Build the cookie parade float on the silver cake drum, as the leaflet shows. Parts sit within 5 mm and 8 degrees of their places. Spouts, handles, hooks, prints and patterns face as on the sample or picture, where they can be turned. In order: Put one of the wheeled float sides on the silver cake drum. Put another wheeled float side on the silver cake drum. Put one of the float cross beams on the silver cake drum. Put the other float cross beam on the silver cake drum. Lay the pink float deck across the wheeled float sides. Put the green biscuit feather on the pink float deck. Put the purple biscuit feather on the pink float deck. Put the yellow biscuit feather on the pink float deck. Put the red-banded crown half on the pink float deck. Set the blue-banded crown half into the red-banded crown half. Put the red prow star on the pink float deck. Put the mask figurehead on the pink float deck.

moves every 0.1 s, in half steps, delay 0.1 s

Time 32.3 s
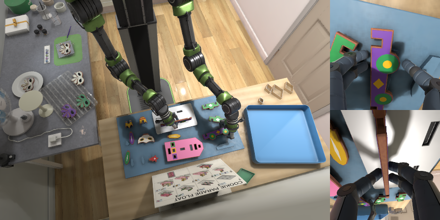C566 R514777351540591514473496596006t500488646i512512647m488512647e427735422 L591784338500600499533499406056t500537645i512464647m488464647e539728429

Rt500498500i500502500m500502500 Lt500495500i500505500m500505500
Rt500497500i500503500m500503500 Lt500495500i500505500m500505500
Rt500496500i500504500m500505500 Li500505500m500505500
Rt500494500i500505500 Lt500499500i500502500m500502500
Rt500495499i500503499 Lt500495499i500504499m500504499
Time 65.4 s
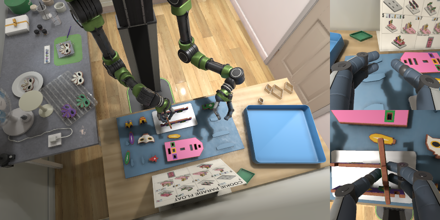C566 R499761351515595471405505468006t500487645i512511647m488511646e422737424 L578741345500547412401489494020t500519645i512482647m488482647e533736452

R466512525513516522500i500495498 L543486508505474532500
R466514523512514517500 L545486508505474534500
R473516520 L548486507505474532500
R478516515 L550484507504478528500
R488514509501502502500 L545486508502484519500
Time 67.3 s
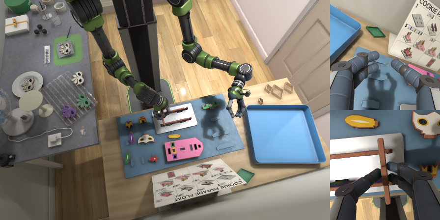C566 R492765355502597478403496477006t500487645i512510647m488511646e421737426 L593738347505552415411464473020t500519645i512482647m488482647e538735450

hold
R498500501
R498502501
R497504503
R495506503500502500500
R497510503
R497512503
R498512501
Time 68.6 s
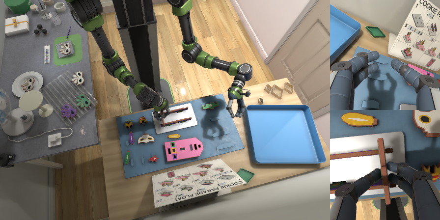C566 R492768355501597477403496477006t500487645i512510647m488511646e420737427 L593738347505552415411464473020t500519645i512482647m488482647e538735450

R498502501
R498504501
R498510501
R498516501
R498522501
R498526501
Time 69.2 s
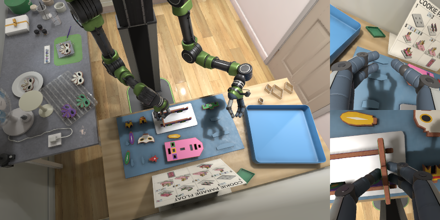C566 R492770355501597477403496477006t500487645i512510647m488511646e420737428 L593738347505552415411464473020t500519645i512482647m488482647e538735450

R498526501
R498524501
R498518501
R498512501m500498500
hold
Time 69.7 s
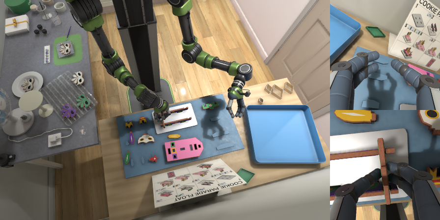C566 R492775355501597477403496477006t500487645i512510647m488511646e419738429 L593738347505552415411464473020t500519645i512482647m488482647e538735450

R498502501
hold
hold
Rt500502499i500497499m500499499
R498498501t500499500i500499500m500499500
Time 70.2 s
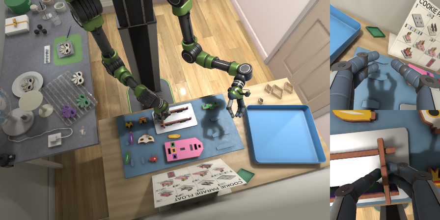C566 R492776355501597477403496477007t500487645i512510647m488511647e419738429 L593738347505552415411464473020t500519645i512482647m488482647e538735450

R498496501t500498500i500502500m500502500
Rt500497500i500503500m500503500
R498496501t500497500i500504500m500505500
R497494503t500493500i500509500m500509500
R499486506t500485500i500516500m500516500
R498476508t500478500i500523500m500522500
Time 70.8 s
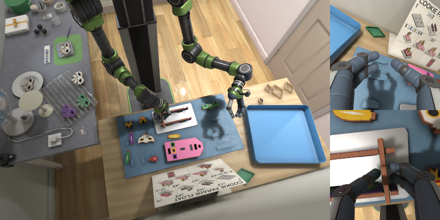C566 R492775355501597477403496477020t500481645i512517647m488518647e419738429 L593738347505552415411464473020t500519645i512482647m488482647e538735450

R500462510t500474500i500527500m500526500
R503452513t500472500i500528500m500527500
R516442518t500472500i500528500m500528500
R531438524502500500500t500478500i500524499m500525499
R553442529t500485500i500516499m500516499
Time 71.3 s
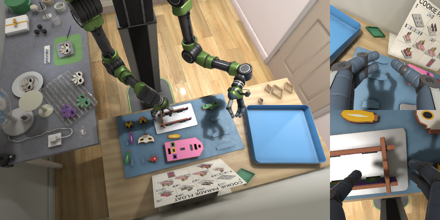C566 R494767358502597477403496477099t500441646i512557648m488557648e421737428 L593738347505552415411464473020t500519645i512482647m488482647e538735450

R569452530504500499500
R581464531
R585474532504500499500
R589480533
R591484533504498499500
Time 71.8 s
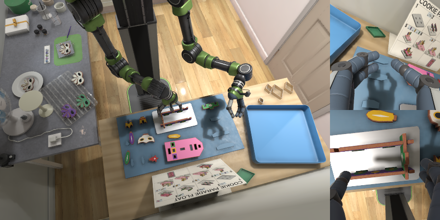C566 R508759363501598479403497477121t500430646i512568647m488568647e430735423 L593738347505552415411464473020t500519645i512482647m488482647e538735450

R591488533
R591492533
R591496533502500499500
R591498533502500499500
R591500533505500497500
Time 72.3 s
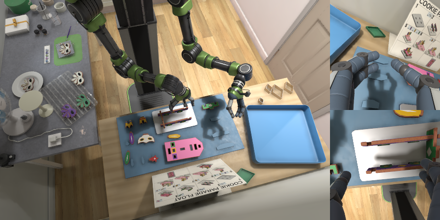C566 R526758369502598481403497477121t500430646i512568647m488568647e441731420 L593738347505552415411464473020t500519645i512482647m488482647e538735450

R591502533
R591504533
R591506533502500499500
R589508533502498499500
R589510533
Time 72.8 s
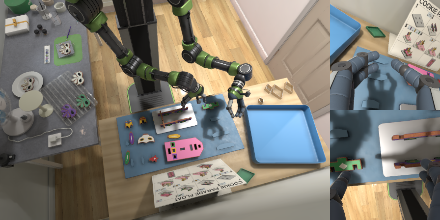C566 R544759375502599484403498477121t500430646i512568647m488568647e453725419 L593738347505552415411464473020t500519645i512482647m488482647e538735450

R585514532502498499500
R583518531503500497500
R577524530505500497500
R572530527
R564534523
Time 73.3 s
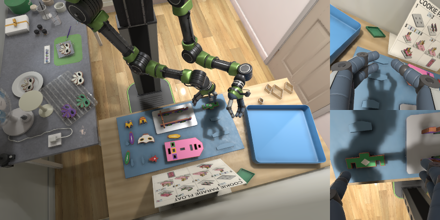C566 R561763381503599486403499476121t500430646i512568647m488568647e464717418 L593738347505552415411464473020t500519645i512482647m488482647e538735450

R557538521
R542538514
R527538508
R514530503
R506522501
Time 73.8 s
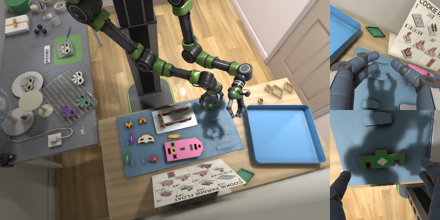C566 R571770384503599487403500476121t500430646i512568647m488568647e471711418 L593738347505552415411464473020t500519645i512482647m488482647e538735450

hold
hold
hold
hold
R496506501
R496514499
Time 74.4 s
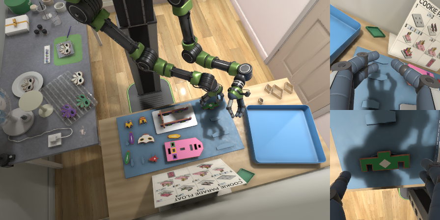C566 R571773384503599486403500476121t500430646i512568647m488568647e471710418 L593738347505552415411464473020t500519645i512482647m488482647e538735450

R497532497
R499544496
R499548496
R499544496
R497534497
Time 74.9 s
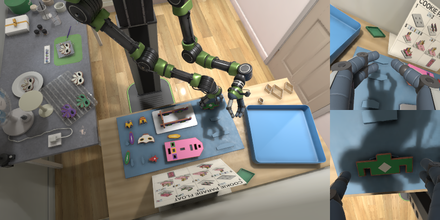C566 R572780383503599487403500476121t500430646i512568647m488568647e473708417 L593738347505552415411464473020t500519645i512482647m488482647e538735450

R498522500
hold
hold
hold
hold
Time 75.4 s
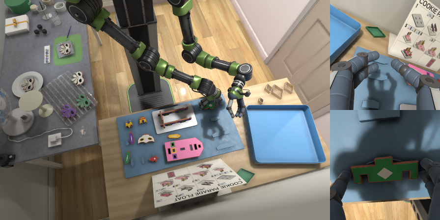C566 R572784382503599486403500476121t500430646i512568647m488568647e474707416 L593738347505552415411464473020t500519645i512482647m488482647e538735450

R496498501
hold
Rt500503500i500496500m500496500
Rt500504500i500495500m500495500
Rm500495500
R498498501t500504500i500496500m500495500
Rt500504500i500496500m500495500
Rt500500499i500496500m500499500
Rt500501500i500499500m500499500
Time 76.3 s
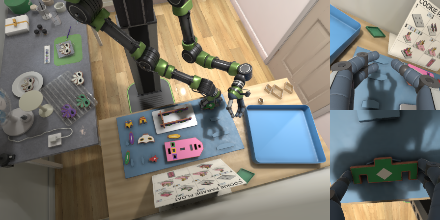C566 R572784382503599486403500476110t500435645i512561647m488561646e474707416 L593738347505552415411464473020t500519645i512482647m488482647e538735450

Rt500505502i500498501m500496501
Rt500506502
R496494501t500506501i500496501m500495501
R496488501
R491476494499496498500
R486464489495490497500m500494501
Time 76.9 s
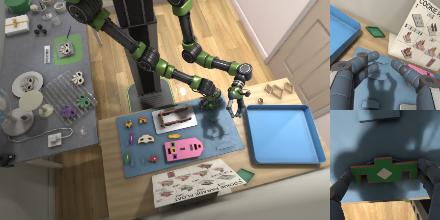C566 R571783382503599486403500476108t500436646i512561647m488561647e473708416 L593738347505552415411464473020t500519645i512482647m488482647e538735450

R480460481488478491500
R478462481482468488500
R476468480477462484500
R476470480475458484500
R478474481473458484500
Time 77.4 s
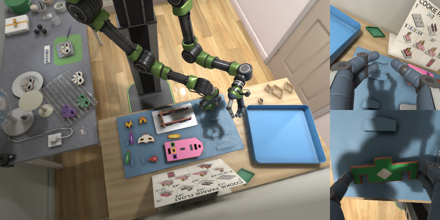C566 R568777378513597478409503460108t500436646i512561647m488561647e465716417 L593738347505552415411464473020t500519645i512482647m488482647e538735450

R478476481473458482500
R478478481473458482500
R476478480473456482500
R478478479473456484500
R476478478475458484500
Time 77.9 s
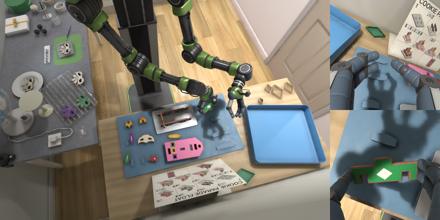C566 R565772374532589468424503435108t500436646i512561647m488561647e455723418 L593738347505552415411464473020t500519645i512482647m488482647e538735450

R478478479475458484500
R478478479475458482500
R476480478473458482500
R476478478473458482500
R476480478473458482500
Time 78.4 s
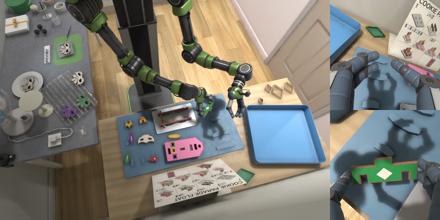C566 R562768369551579465446498416108t500436646i512561647m488561647e448727418 L593738347505552415411464473020t500519645i512482647m488482647e538735450

R479478477473456482500
R479480477473456484500
R477480476473456484500
R477480476475458484500
R477480476475458482500 L497498503
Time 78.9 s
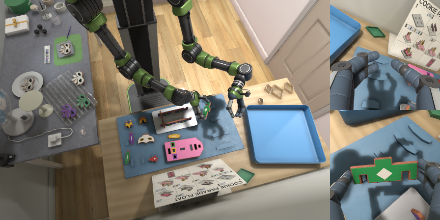C566 R558764365569566470472486405108t500436646i512561647m488561647e444728415 L593738347505552415411464473020t500519645i512482647m488482647e538735450

R477480476475458482500 L486498507
R479480477473456482500 L472500514500504500500
R477480474473458484500 L444504528501508502500
R477480474473458484500 L417508540503516503500
R479480475473458484500 L389510552505522505500
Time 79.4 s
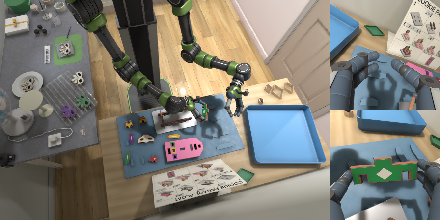C566 R554760360583553481497472404108t500436646i512561647m488561647e443727410 L588738349503552415410464475020t500519645i512482647m488482647e534736453

R479480475473456482500 L373514559506528508500
R479478475475456482500 L365516561508530510500
R477480474475458484500 L366518557510532510500
R478478472475460484500 L379520544510530510500
R477480474477462484500 L401520529508526510500
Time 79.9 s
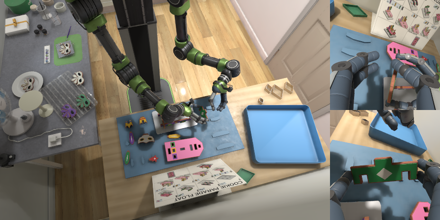C566 R551756355591541498519455413108t500436646i512561647m488561647e444723403 L564741360485556418409460489020t500519645i512482647m488482647e522739461

R477478474482470488500 L433516513504518507500
R479480477487480493500 L460514503
R485484484493488496500 L482508498
hold
hold
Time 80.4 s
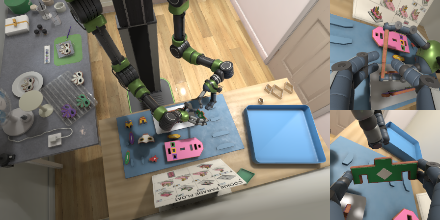C566 R548753351593535510529445422108t500436646i512561647m488561647e445719397 L553745362476557422410457496020t500519645i512482647m488482647e520739463

L496498501
hold
hold
L495504497502500500500
L492510490501500502500
L488518479
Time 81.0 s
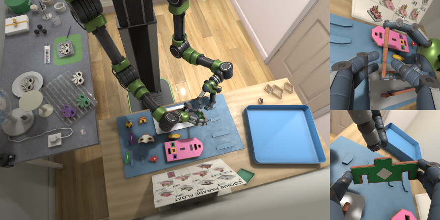C566 R547753351593535511530444423108t500436646i512561647m488561647e445719397 L552745361475558422410456496020t500519645i512482647m488482647e520739463

L487524468501500502500
L486526464
L486526464
L488520473
L490514481
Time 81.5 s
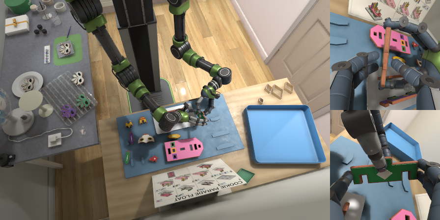C566 R547753350593535511530444423108t500436646i512561647m488561647e445719397 L550750355474558423411455496020t500519645i512482647m488482647e521739461

hold
L495502497
hold
hold
hold
Lt500497501i500505500m500505500
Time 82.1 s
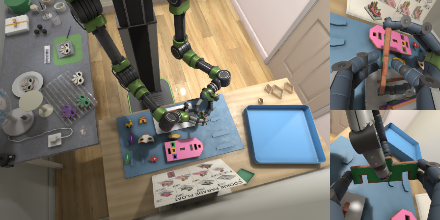C566 R547753351593535511530444423108t500436646i512561647m488561647e445719397 L550751353474558423411455496020t500519645i512482647m488482647e522739460

Lt500496501i500506500m500506500
Rt500506501m500496500 L498498501t500495500i500506499
Lt500494500i500506500m500506500
Lt500494500i500506500m500506500
Lt500495500i500505500m500506500
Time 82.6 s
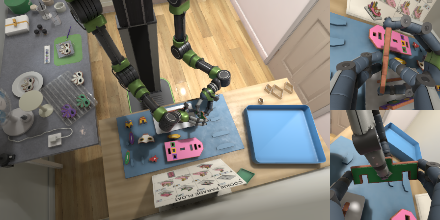C566 R547753351593535511530444423108t500437646i512561647m488561646e445719397 L550751353474558423411455496007t500513646i512489647m488489648e522739460

Lt500497498i500503498m500503498
R498498501 Lt500495497i500504497m500504497
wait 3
R496498501t500504501i500497500m500496501
Rt500501500i500499500m500499500
R494496501t500499500i500501500m500501500
R492496500t500498500i500502500m500502500
R490496500t500497500i500503500m500503500
R484494500t500496500i500504500m500504500
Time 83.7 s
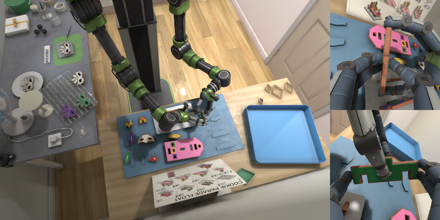C566 R547753350593535511530444423112t500434645i512563647m488563646e445720397 L550751353474558423411455496006t500512645i512489646m488489647e522739460

R471488500t500496500i500504500m500506500
R460484497i500503500
R458482496i500502500
R464486498m500500501
R477490501
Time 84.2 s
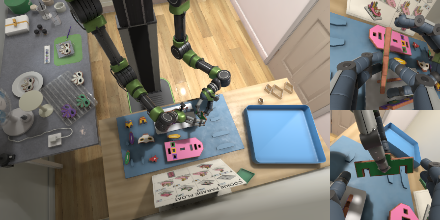C566 R541751350593535510530444422122t500430645i512568647m488570646e441722399 L550751353474558423411455496006t500512645i512489646m488489647e522739460

R487494501
R494496501
hold
hold
R494498501t500498500i500502500m500502500 L495500503
R490496500 L490502506502500500500
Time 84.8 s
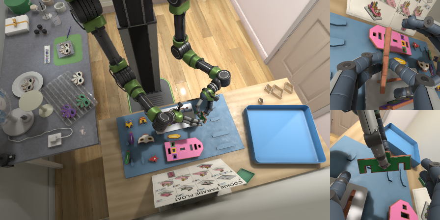C566 R539750349593535511530444423122t500430645i512569647m488569647e440722399 L550751353474558423411455496006t500512645i512489646m488489647e522739460

R482498490496496501500m500501500 L486504509507500497500
R476500480492490500500 L483504510510500494500
R474504471481478502500 L479504512514502491500
R477508468475470502500 L479506512519502490500
R481508469469462503500 L476508513524502487500
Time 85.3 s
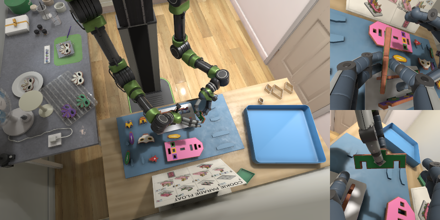C566 R536750346592536514535440428126t500428645i512571646m488571647e441720395 L547753355476563426409458494006t500512645i512489646m488489647e520739461

R484508472466460505500 L474508515526502485500
R486508472466460505500 L474508516526502484500
R485506474466460505500 L472508516528500484500
R485506474464460504500 L472508516528500484500
R487506475464458504500 L472510516528498484500
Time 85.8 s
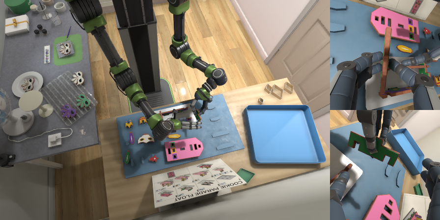C566 R533752341585543529552428454126t500428645i512571646m488571647e446712387 L543755358482577438406469488006t500512645i512489646m488489647e519739462

R488508473464458504500 L472510516528498484500
R488508473464458506500 L472512516528498484500
R487508475464458506500 L472512514528496484500
R487508475464460504500 L472512514528496484500
R487506475464460504500 L472512514527496482500
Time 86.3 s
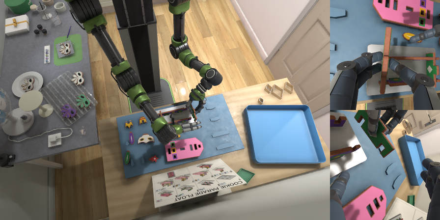C566 R531754335574554540563423489126t500428645i512571646m488571647e451703381 L538758361492589454403482482006t500512645i512489646m488489647e519739461

R487506475464460504500 L472512514526494484500
R487508475464458504500 L472514514526494484500
R489508475464458504500 L472514514526492484500
R489508475464458504500 L475518513526494485500
R489506475464460504500 L477520511524494487500
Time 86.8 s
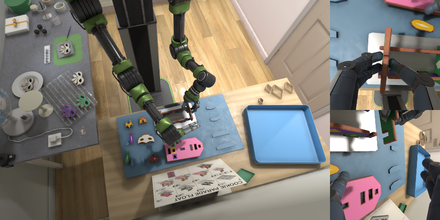C566 R529757330560566545562426524126t500428645i512571646m488571647e455697379 L533761364504596471403497476006t500512645i512489646m488489647e518739459

R489508477464460504500 L481520510518496492500
R487508476464460504500 L488520507512498494500
R487508476464458504500 L492514506
R487508476464458504500 L495510503
R489508477464458504500 L495506503502500500500
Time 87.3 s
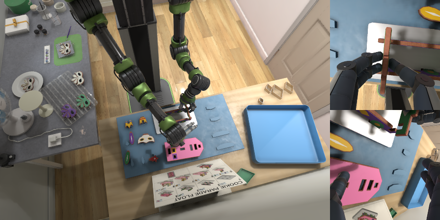C566 R527759325546578543553437557126t500428645i512571646m488571647e457696379 L531765365509598481403504474006t500512645i512489646m488489647e518739458

R489508477464460504500 L498502501
R489508477464460504500
R489510477464460504500
R487510476464458504500
R489510477464458504500
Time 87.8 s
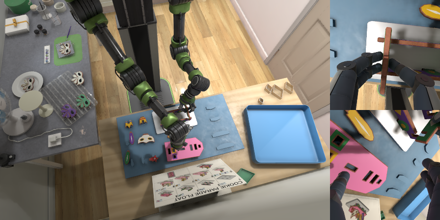C566 R525761320533588534535455582126t500428645i512571646m488571647e457699383 L531766365509598482403504474006t500512645i512489646m488489647e518739458

R489508477464458504500
R488510479464460504500
R488510479464460504500
R488512479465460502500
R487512476465458502500
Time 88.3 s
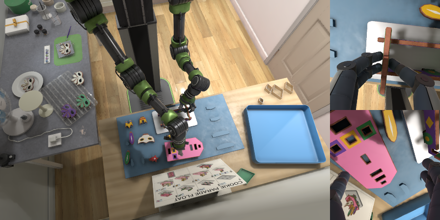C566 R523764315522595520511477597126t500428645i512571646m488571647e455706387 L531766365509598482403504474006t500512645i512489646m488489647e518739458

R487516476467460503500
R487522476469464503500
R489528477475470502500
R493528484483480502500
R496522491
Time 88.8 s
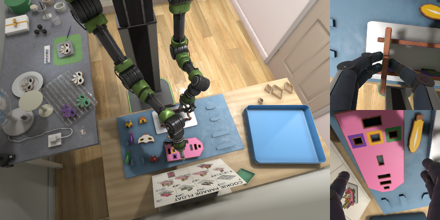C566 R521768310517598505486497599126t500428645i512571646m488571647e452710390 L531766365509598482403504474006t500512645i512489646m488489647e518739458

R499512498
hold
hold
hold
hold
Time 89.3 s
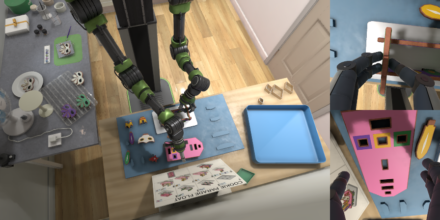C566 R521770309517599503483500599126t500428645i512571646m488571647e452711390 L531766365509598482403504474006t500512645i512489646m488489647e518739458

R500506502 L498502501
R501516502 L498506501500500498500
R503532503 L498510501
R507544504 L498514501
R507548504 L497514503
R507544504499500498500 L497512503
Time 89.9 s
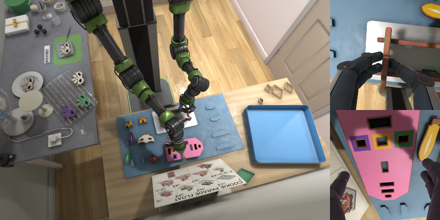C566 R522776309516599503483499599126t500428645i512571646m488571647e453709389 L531767365510598482403505474006t500512645i512489646m488489647e518739459

R503534503
R501522502
R500512502
hold
hold
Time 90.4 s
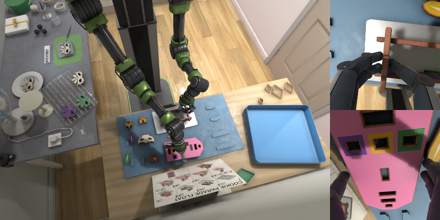C566 R523781309517598503483500599126t500428645i512571646m488571647e454708389 L531769365510598482403505474006t500512645i512489646m488489647e518739459

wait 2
L498500501
L498504501
L498510501
L498516501
L498520501
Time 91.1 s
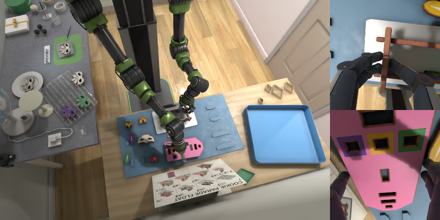C566 R523782309517598503483500599126t500428645i512571646m488571647e454708389 L531770365510598482403505474006t500512645i512489646m488489647e518739460

L498524501
L500526502
L500524502
L498518501
L498512501
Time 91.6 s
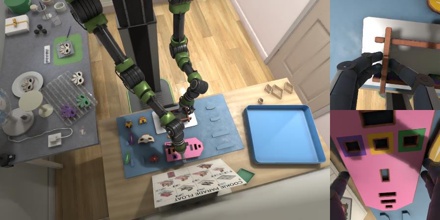C566 R523782309517598503483500599126t500428645i512571646m488571647e454708389 L531775365510598482403505474006t500512645i512489646m488489647e517739461

hold
hold
L498500501
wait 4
L500500502
hold
hold
Rt500506500i500495500m500495500 Lt500497499i500502500m500502500
